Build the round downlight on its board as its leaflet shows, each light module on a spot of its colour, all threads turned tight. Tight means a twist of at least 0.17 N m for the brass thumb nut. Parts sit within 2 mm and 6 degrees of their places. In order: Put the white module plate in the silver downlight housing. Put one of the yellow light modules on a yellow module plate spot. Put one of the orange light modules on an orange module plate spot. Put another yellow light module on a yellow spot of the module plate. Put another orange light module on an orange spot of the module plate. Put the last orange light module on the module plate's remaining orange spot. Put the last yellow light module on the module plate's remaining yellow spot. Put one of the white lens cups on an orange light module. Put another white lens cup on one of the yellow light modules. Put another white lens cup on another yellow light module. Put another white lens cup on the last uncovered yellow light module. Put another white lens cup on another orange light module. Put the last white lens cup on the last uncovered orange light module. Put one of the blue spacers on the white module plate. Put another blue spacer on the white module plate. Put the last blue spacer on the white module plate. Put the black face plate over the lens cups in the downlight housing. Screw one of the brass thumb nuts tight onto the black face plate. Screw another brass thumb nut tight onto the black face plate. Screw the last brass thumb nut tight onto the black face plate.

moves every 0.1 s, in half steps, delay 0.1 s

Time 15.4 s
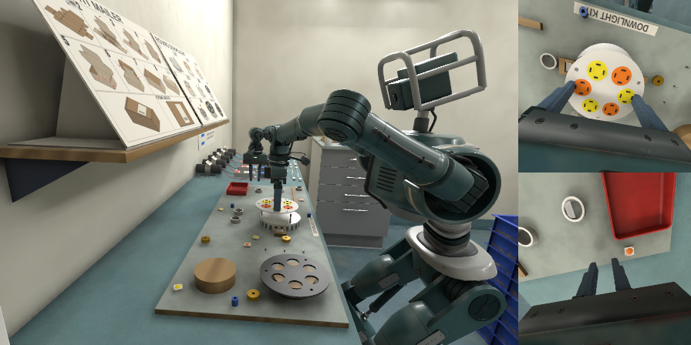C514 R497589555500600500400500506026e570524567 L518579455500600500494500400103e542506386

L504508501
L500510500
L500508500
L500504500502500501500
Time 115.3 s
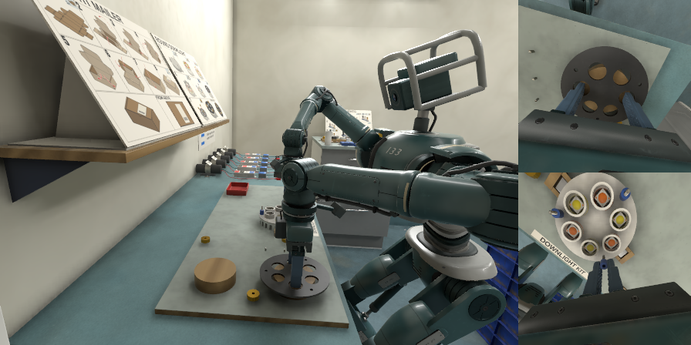C514 R529583468500600500416500554011e559495529 L521588377500600500495500400069e576529325

R500512500 L500498500
R500522500 L500496500
R500524500
R500522500
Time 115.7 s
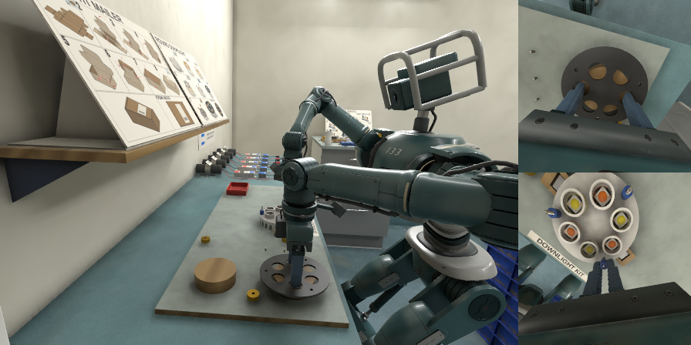C514 R529586468500600500416500554011e558496528 L521588377500600500495500400070e576529325

R500518500
R500510500
hold
hold
R500502500500500500510 L500500500500502500483
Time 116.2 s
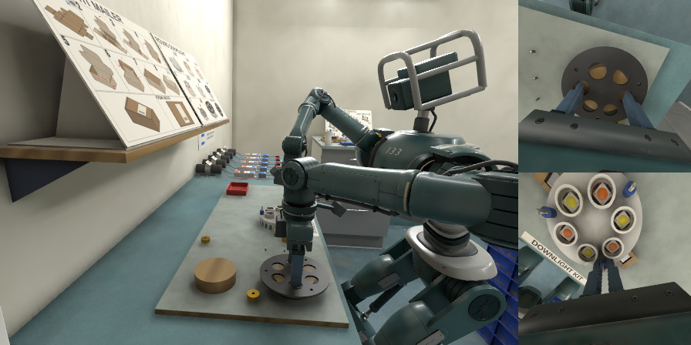C514 R529589468500600500416500554011e557497528 L521588377500600500495500400070e576529325

R500502500500500500507
hold
hold
R500496500 L500498500
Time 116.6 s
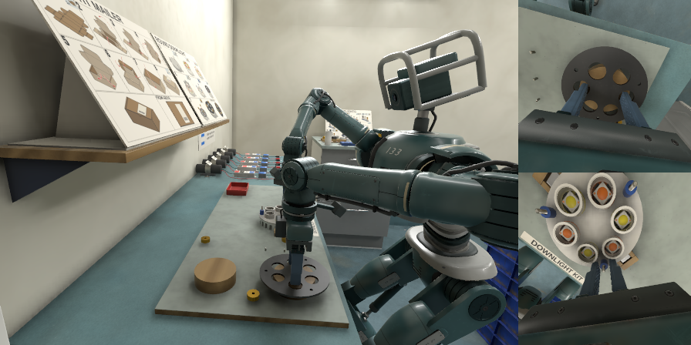C514 R529589468500600500416500554018e557497528 L521588377500600500494500400059e576529325

R500482500 L499488507500498500493
R500464500 L500474518500498500504
R503454503500498500500 L500470543
R508452507500492500516e522478511 L499472568
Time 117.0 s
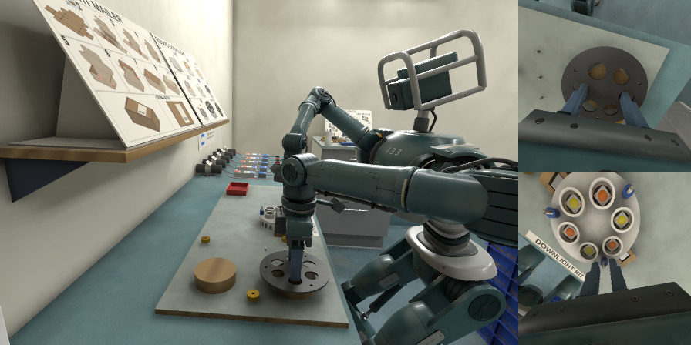C514 R529585468500600500416500554018e558496529 L521585378500600500495500400059e575528325

R520462517500482500500e524482524 L499476589
R535476530500472500500 L498478599
R544486538500466500500 L497482604
R547488541500462500500 L498486605e441466571
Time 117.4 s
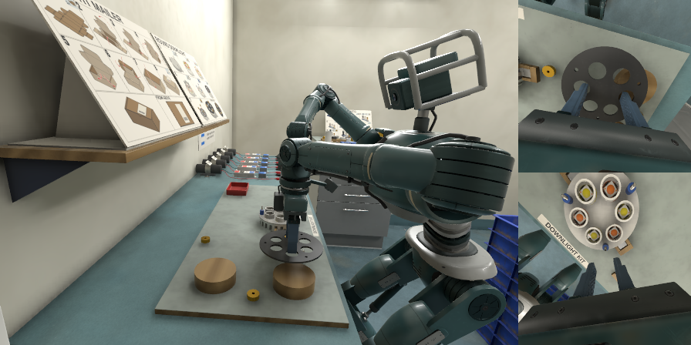C514 R533577472500600500410500543035e563492535 L521580396500600500495500400059e563521334

R548492542500462500500 L498488605e444468576
R548496542501462498500 L498488605e447472581
R548496542501462498500 L497492606e452476585
R549498541501464498500 L497494604
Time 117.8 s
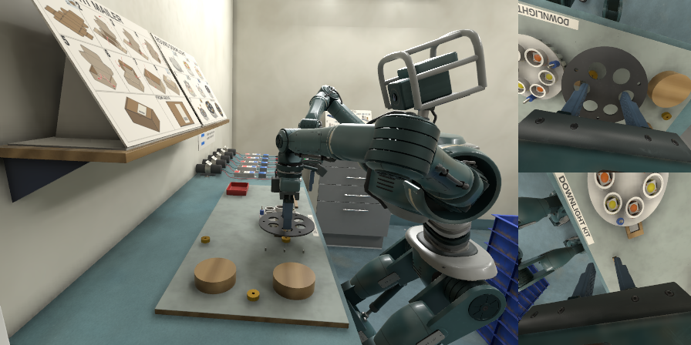C514 R543575481500600500401500515034e570493546 L521577419500600500495500400059e551514351

R547502541500464500500 L500496603
R542506537500466500500 L500498601
R532510528501474498500 L499500589
R521512518501482498500 L498502575
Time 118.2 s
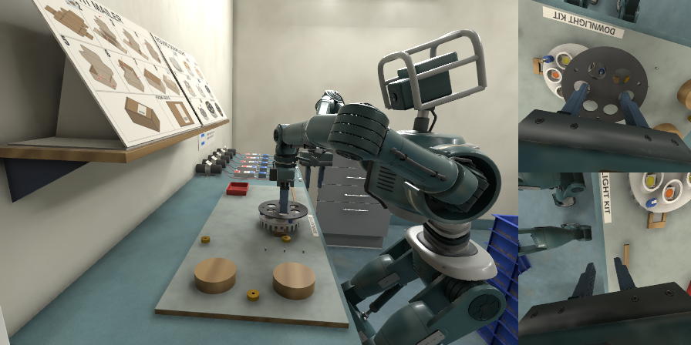C514 R554575490499600500401499488034e578498558 L520576442501600500495500400059e542512371

R512510508500490500500 L498506554
L498510536
L500510518
L500506506e501496508
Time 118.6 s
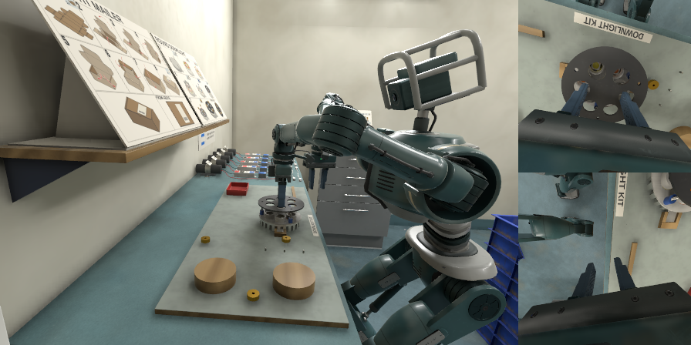C514 R556577492499600500402499479034e579500561 L520578455501600500495500400059e539513383

hold
hold
hold
L498506499
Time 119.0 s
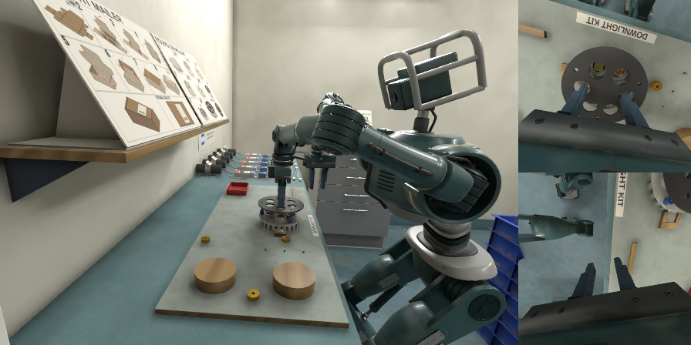C514 R556577492500600500402500479034e579500561 L520579455500600500495500400059e539512384

L498512499
L500512500499500502500
L500508500
L501506498
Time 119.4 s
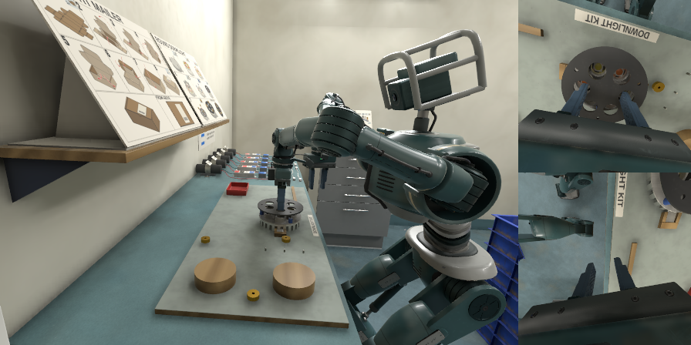C514 R556577492500600500402500479034e579500561 L520581455500600500495500400059e538513384

L498508499
hold
L500500500
hold
hold
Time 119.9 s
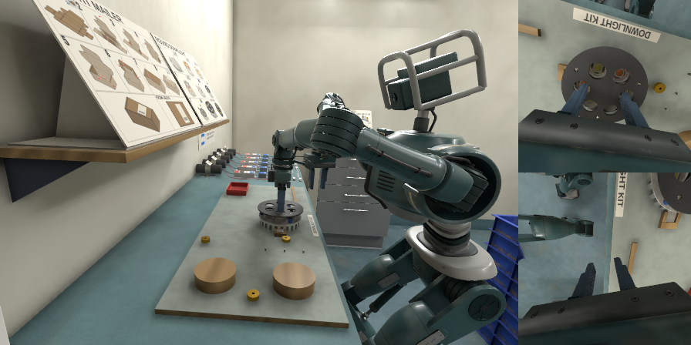C514 R556577492500600500402500479034e579500560 L520582455500600500495500400059e538514384

L500504500
L500506500
L500508500
L500506500500500500510
L500502500500500500506
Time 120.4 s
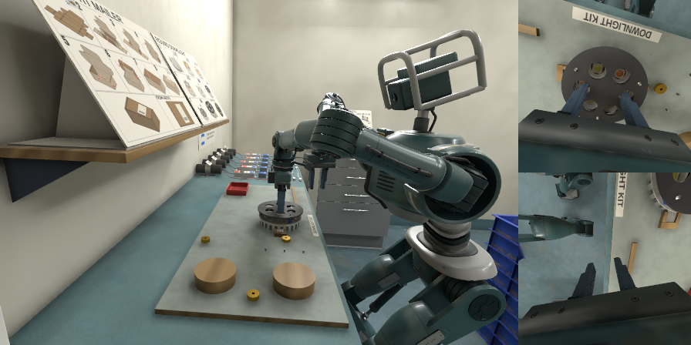C514 R556577492499600500402499479034e579500560 L520583455500600500495500400059e538514384

hold
hold
L500498500
L498486496500494500500
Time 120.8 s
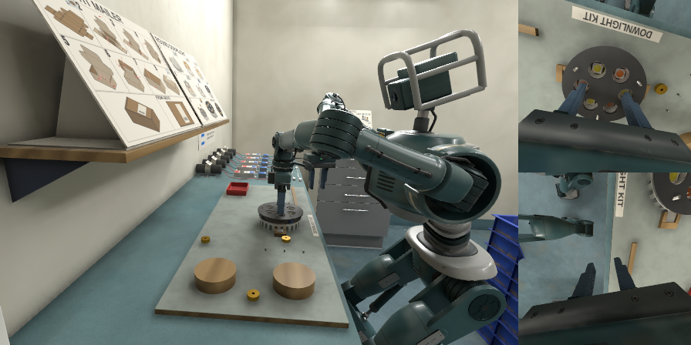C514 R556577492499600500402499479034e579500561 L520584455500600500495500400065e538515384

L498474487500488500500
L492468464500480500500
R497500497 L486470440500474500470
R490496484500496500500e487488481 L482480420500468500500
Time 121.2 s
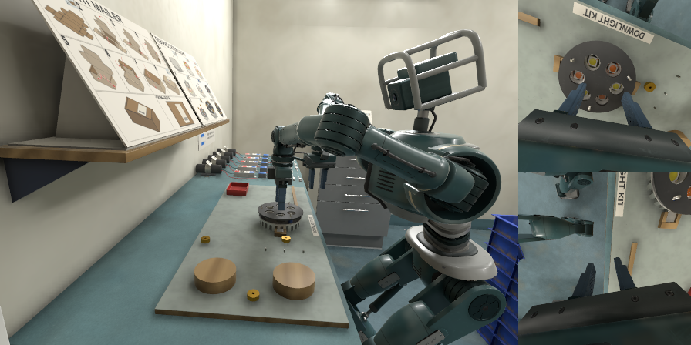C514 R556577492499600500402499479034e579500561 L518578450500600500506500400065e539512380

R484494467500490500500e473482463 L480488411500464500500
R474494445501484498500e457482446 L480494405500462500500
R464496429501482498500e444486430 L480498405500462500500e532500430
R456496416500478500500e439490420 L478502406500464500500e533502435
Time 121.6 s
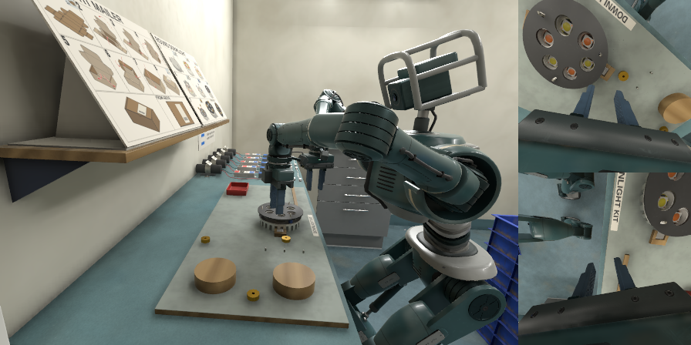C514 R552576483500600500404500471034e573497553 L514576430500600500533500406035e545511364

R454498409499476502500e439496415 L478504406500464500500e533506438
R453500405499476502500e445504412 L480508405498462499500
R453502405500476500500e450510411 L481510406498462499500
R454504407500476500500e454518412 L480510408500462500500
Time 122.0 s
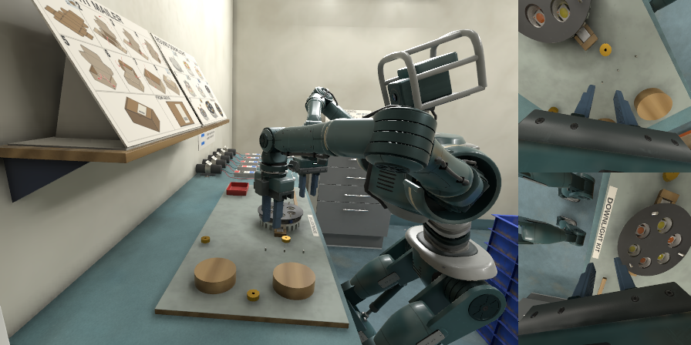C514 R542576463500600500411500454034e560496534 L510577410500600500558500419035e552513350

R453506408499476502500e459522413 L478510406500464500500
R453510408499476502500e464528413 L480514408500464500500
R453512408499476502500e470534413 L480516408499464502500
R454518412500476500500e474538414 L480518408497462500500
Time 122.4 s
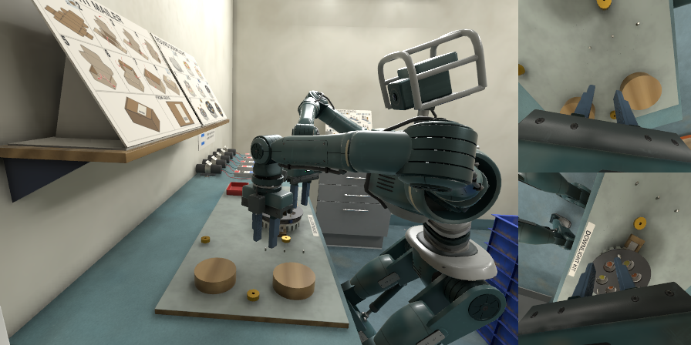C514 R532577442500600500421500439034e551500515 L505580389500600501579500438035e559516340

R458522421500478500500 L481518412498464499500
R464528434499482502500 L482520420500468500500
R473532449499484502500 L486520434500472500500
R483530471500488503500 L490518454499478502500
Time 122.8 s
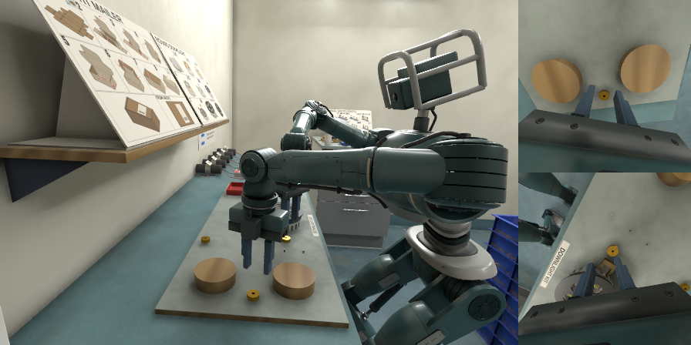C514 R524583426501600500431501427034e547509497 L501584371500600501592500460035e565521333

R491526486500492503500 L492518469499486502500
R495516496 L496512486
R498510499 L500508497500498500500
hold
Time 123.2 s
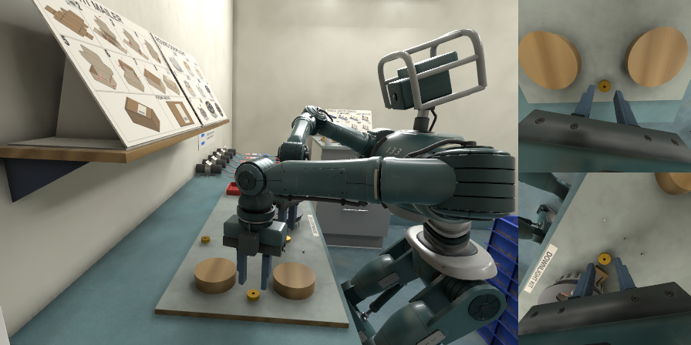C514 R522587423500600500435500424034e546514492 L499587365500600500595500469035e566523332

hold
hold
R500516500
R502532501
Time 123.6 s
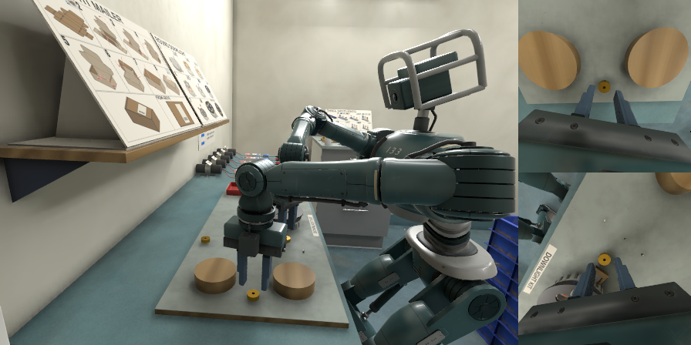C514 R522588423499600500435500424034e546514492 L500587365500600500595500469035e566523331

R502536501
R500528500
R501520498
R500512500
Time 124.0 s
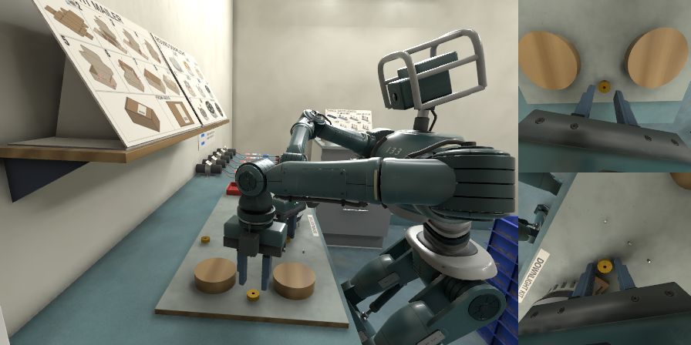C514 R522595423500600500435500424034e545517491 L500587365500600500595500469035e566523331

R500506500
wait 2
R499500502
R499496502500500500482
hold
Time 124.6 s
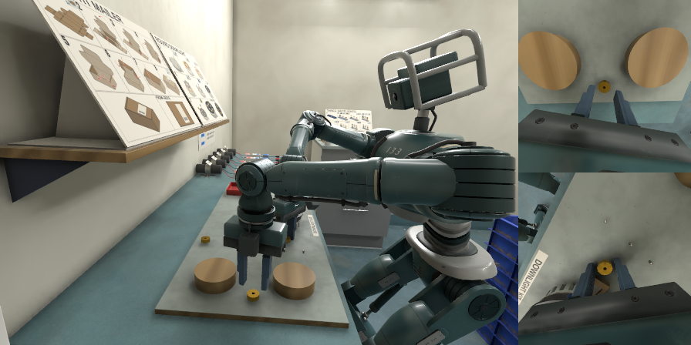C514 R522596423500600500435500424034e544518491 L500587365500600500595500469035e566523331

R500496500
hold
R500496500
R500484500
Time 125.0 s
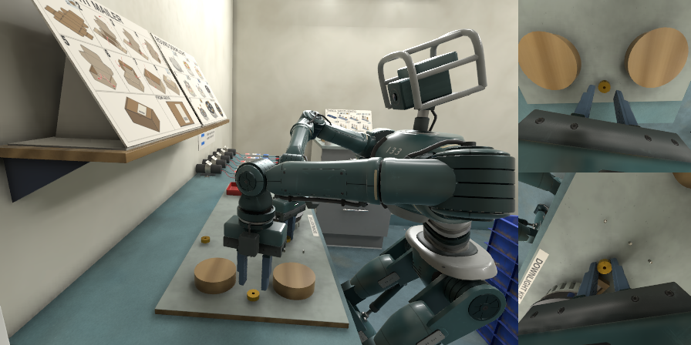C514 R522595423500600500435500424024e544518491 L500587365500600500595500469035e566523331

R500466500500498500500
R502452507500488500504
R505444515498478499500
R511442536501470498500e508466539
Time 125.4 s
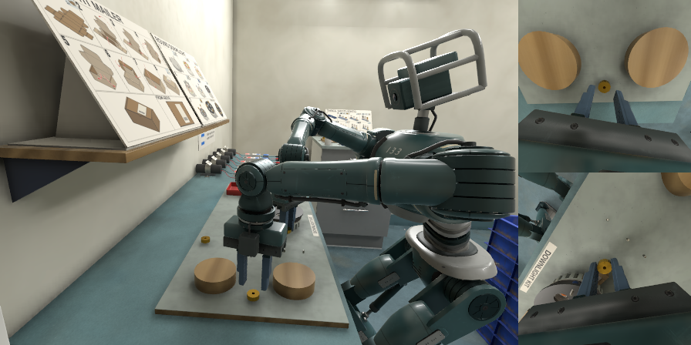C514 R523587424500600500440500420024e545515493 L500587365500600500595500469035e566523331

R514446554501466498500e509464556
R515462561500468500500
R515480559500472500500
R511494545501480498500
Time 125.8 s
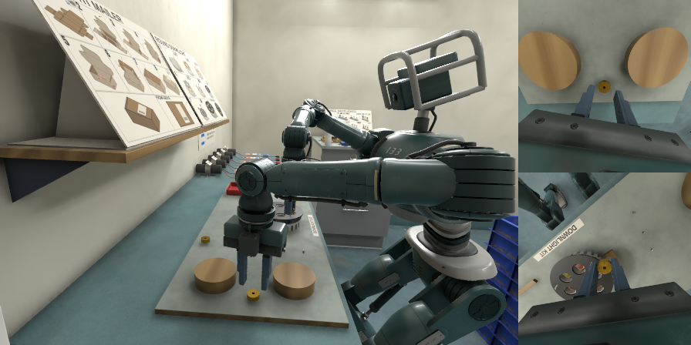C514 R525577435499600499461499408024e547508505 L500587365500600500595500469035e566523331

R508504531501486498500
R505508515501492498500
R502508504
hold
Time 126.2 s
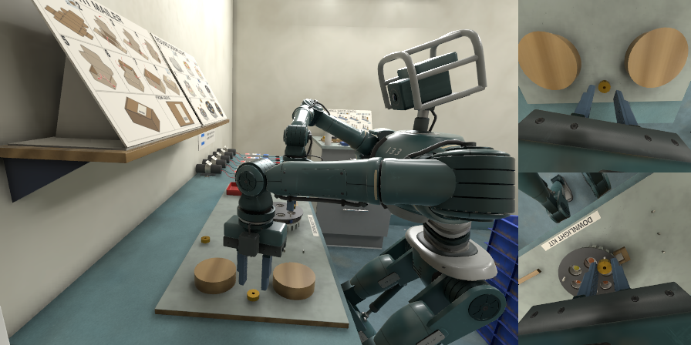C514 R527578441500600500469500405024e547508512 L500587365500600500595500469035e566523331

hold
hold
R500510500
R500518500500498500500
R500518500
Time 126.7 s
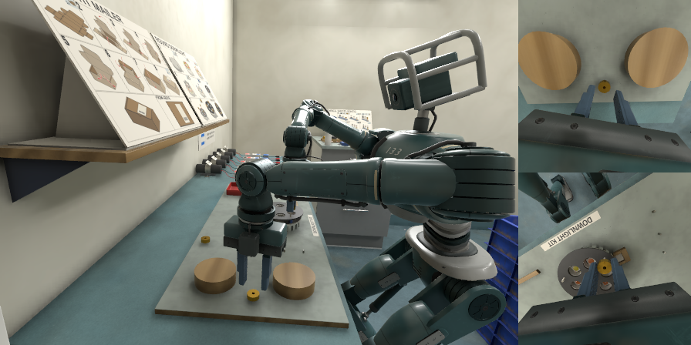C514 R527579441500600500469500405024e547509512 L500587365500600500595500469035e566523331

R500514500
R500514500
R500514500
R500508500
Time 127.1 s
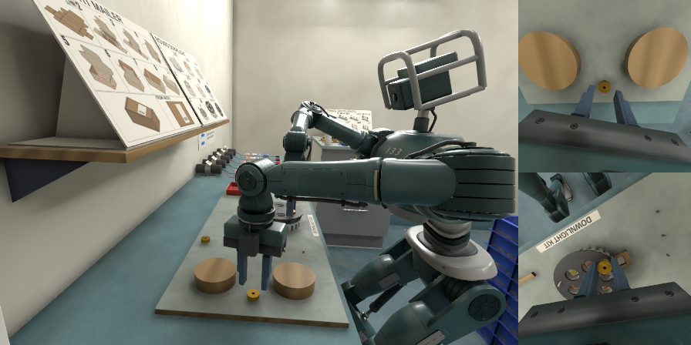C514 R527582441500600500470500405024e546510512 L500587365500600500595500469035e566523331

hold
hold
R502502501500500500490
hold
R500502500500524500500
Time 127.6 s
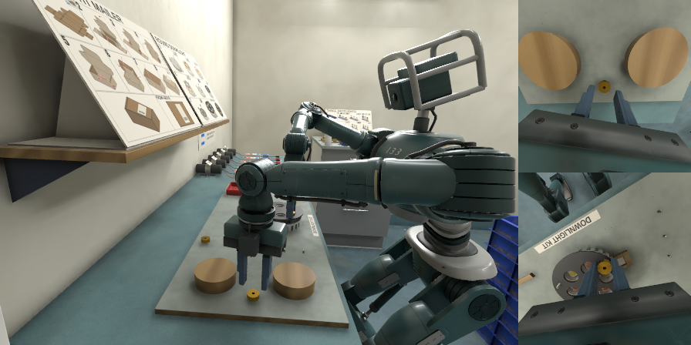C514 R527583441500600500470500405024e546511512 L500587365500600500595500469035e566523331

R500502500500566500500e509480492
R500502500499594502500
R500502500499604502500
R500502500500604500500
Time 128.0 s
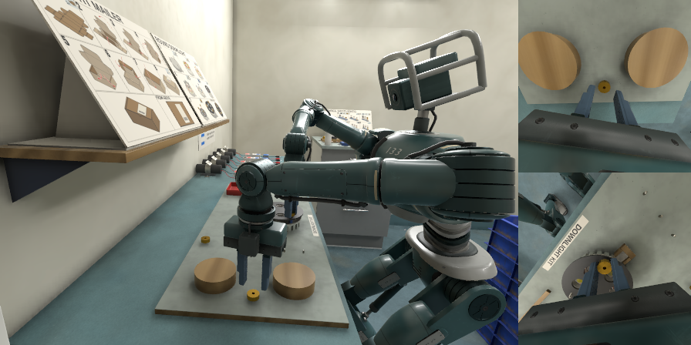C514 R527583441500600500434500425023e547507510 L500587365500600500595500469035e566523331

R500502500500604500500e516470485
R500502500499604502500
R500502500499604502500
R500502500500604500500
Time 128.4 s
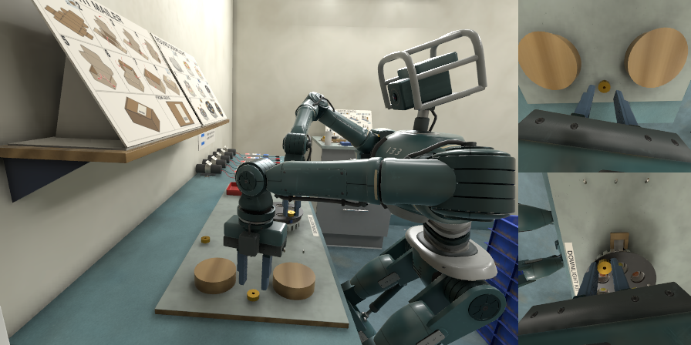C514 R527583441500600500400500493023e550501507 L500587365500600500595500469035e566523331

R500502500500606500500e522470474
R500500500500604500500
R500500500500604500500
R500500500499604502500
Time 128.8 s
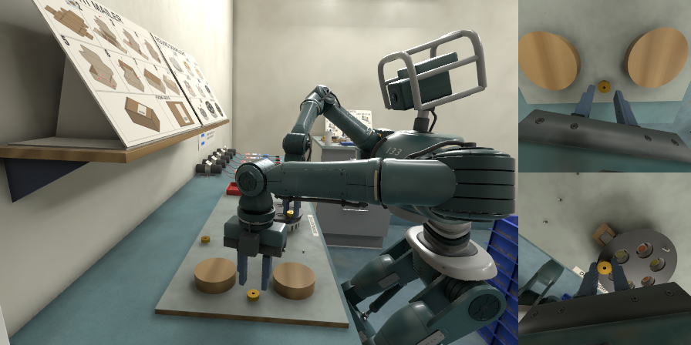C514 R527583441500600500425500566023e555496503 L500587365500600500595500469035e566523331

R500500500500604500500e526472467
R499500502500604500500e518480476
R499500502500604500500e505496494
R499500502500604500500e500500500
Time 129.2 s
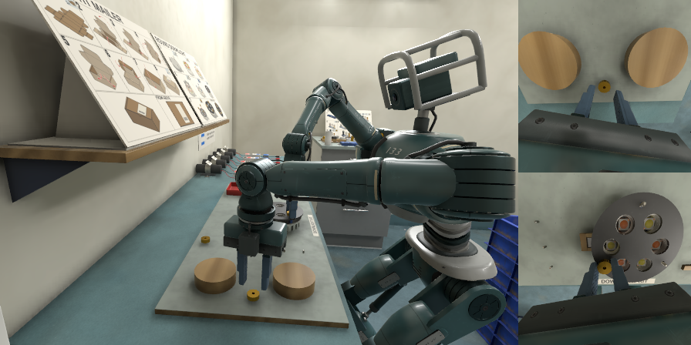C514 R527584441500600500493500600023e559490497 L500587365500600500595500469035e566523331

R499500502500604500500e503498497
R499500502500604500500e501498498
R499500502500604500500e499502502
R499500502499604502500e497502503
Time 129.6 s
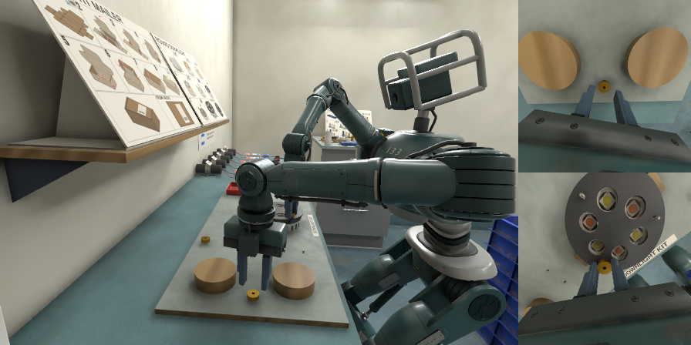C514 R527584441500600500566500575023e560490497 L500587365500600500595500469035e566523331

R499500502500604500500
R499500502500580500500e512490486
R499500502502540501500
hold
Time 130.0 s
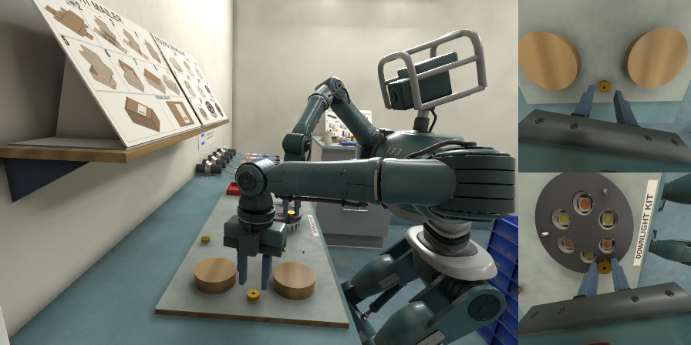C514 R527584441500600500599500514023e561489496 L500587365500600500595500469035e566523331

hold
R499500502500454500510
R499500502500408500508
R500500500500390500500
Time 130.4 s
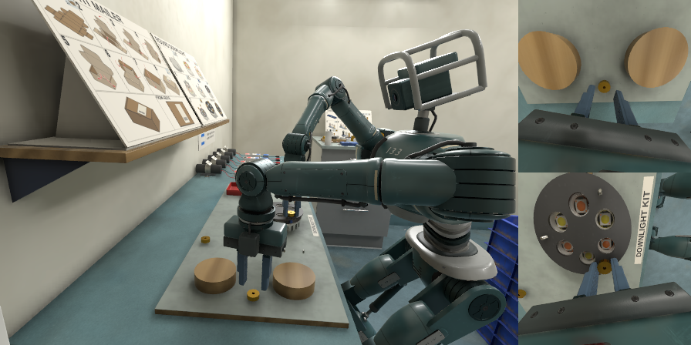C514 R527584441500600500598500522026e560490497 L500587365500600500595500469035e566523331

R501500498502390501500
R500500500502390501500
R500500500500390500500
R500500500500390500500
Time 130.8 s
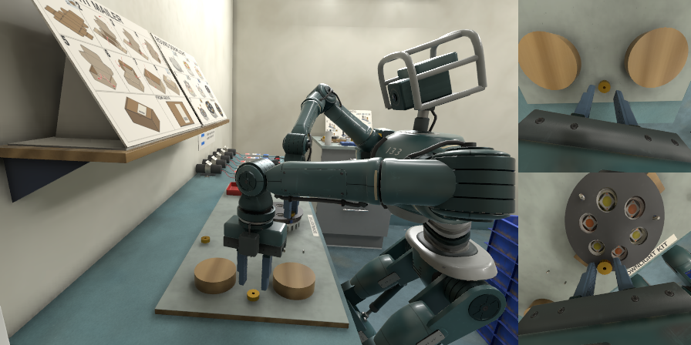C514 R527584441500600500541500591031e553498505 L500587365500600500595500469035e566523331

R500502500500390500500
R500502500501392498500
R500500500503392500500
R500500500500390500500e488522514
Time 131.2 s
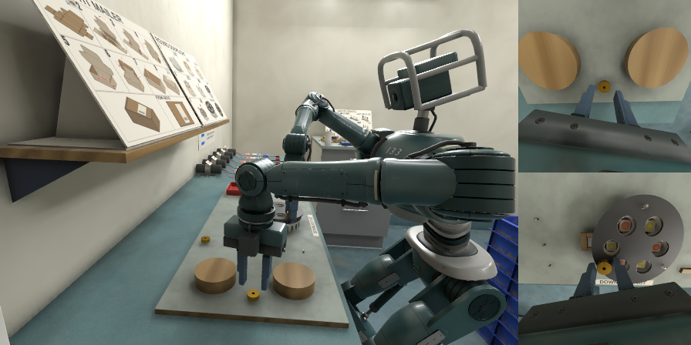C514 R527584441500600500460500592031e549505509 L500587365500600500595500469035e566523331

R502502501500390500500
R500500500500392500500
R500500500500390500500
R500500500500390500500
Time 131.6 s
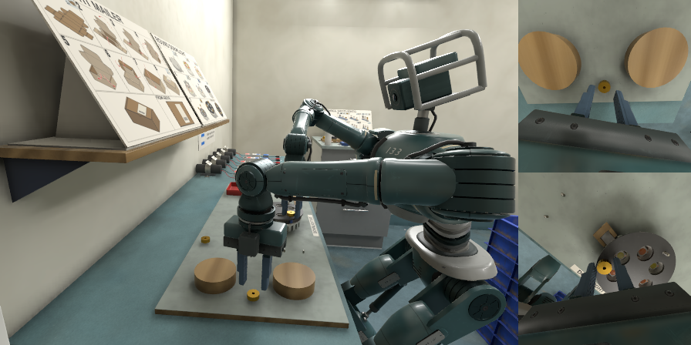C514 R527584441500600500410500543031e547509511 L500587365500600500595500469035e566523331

R500502500501390498500
R500500500501390498500e492520503
R500500500500392500500
R501500498500392500500
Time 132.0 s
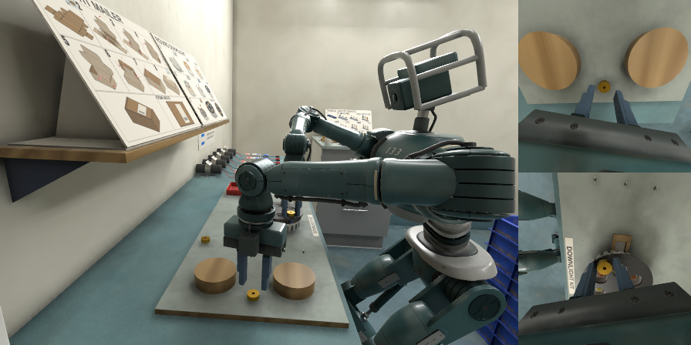C514 R527584441500600500408500462031e544514513 L500587365500600500595500469035e566523331

R500502500500390500500
R500500500500390500500
R500500500501390498500e496514502
R500500500503388500500
